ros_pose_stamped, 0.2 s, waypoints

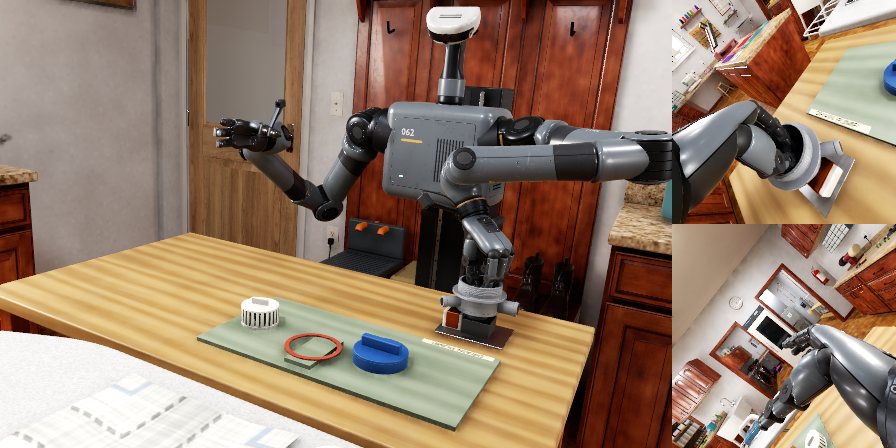R 494 -260 337, 57 82 5, 81 -58 8, 96, tips 17 -13 122, 29 106 123, 6 107 125, -18 107 121. L 416 267 91, 1 0 -100, -37 -93 -1, 1, tips 17 -33 123, 24 -57 125, 6 -45 63, -14 -43 57. Base. Camera 1419 617 455, -80 -55 -24, -58 81 6
right_pose: {position: {x: 0.4945, y: -0.2598, z: 0.3372}, orientation: {x: -0.598, y: -0.343, z: -0.656, w: 0.307}}
right_gripper: {position: 0.0960}
right_thumb: {thumb_x: 0.0169, thumb_y: -0.0127, thumb_z: 0.1219}
right_index: {index_x: 0.0291, index_y: 0.1060, index_z: 0.1235}
right_middle: {middle_x: 0.0056, middle_y: 0.1070, middle_z: 0.1246}
right_ring: {ring_x: -0.0180, ring_y: 0.1068, ring_z: 0.1211}
left_pose: {position: {x: 0.4160, y: 0.2672, z: 0.0915}, orientation: {x: -0.982, y: 0.189, z: -0.005, w: 0.002}}
left_gripper: {position: 0.0013}
left_thumb: {thumb_x: 0.0175, thumb_y: -0.0333, thumb_z: 0.1230}
left_index: {index_x: 0.0244, index_y: -0.0571, index_z: 0.1250}
left_middle: {middle_x: 0.0056, middle_y: -0.0451, middle_z: 0.0635}
left_ring: {ring_x: -0.0136, ring_y: -0.0430, ring_z: 0.0567}
base: {forward: 0.0000, left: 0.0000, turn_left: 0.000}

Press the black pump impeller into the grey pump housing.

right_pose: {position: {x: 0.4951, y: -0.2598, z: 0.3365}, orientation: {x: -0.598, y: -0.343, z: -0.656, w: 0.307}}
left_pose: {position: {x: 0.4160, y: 0.2672, z: 0.0755}, orientation: {x: -0.982, y: 0.189, z: -0.005, w: 0.002}}
left_gripper: {position: 0.0000}
left_thumb: {thumb_x: 0.0219, thumb_y: -0.0578, thumb_z: 0.1135}
left_index: {index_x: 0.0224, index_y: -0.0322, index_z: 0.1130}
left_middle: {middle_x: 0.0056, middle_y: -0.0450, middle_z: 0.0632}
left_ring: {ring_x: -0.0136, ring_y: -0.0430, ring_z: 0.0561}
base: {forward: 0.0001, left: 0.0000, turn_left: 0.001}
